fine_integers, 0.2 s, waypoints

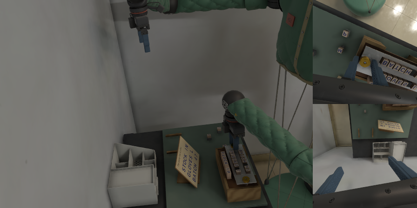R 745 -131 528, 0 0 -100, 0 100 0, 110. L 471 106 109, 0 -1 -100, 3 100 -1, 31. Camera 904 1076 961, -12 -85 -51, -97 21 -13
74549,-13052,52782,1,-31398,19,11000,47095,10557,10860,-511,-31406,110,3123

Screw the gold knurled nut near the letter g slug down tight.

74548,-13028,52794,8,-31396,16,11000,47060,10502,10846,6971,-30634,110,3123
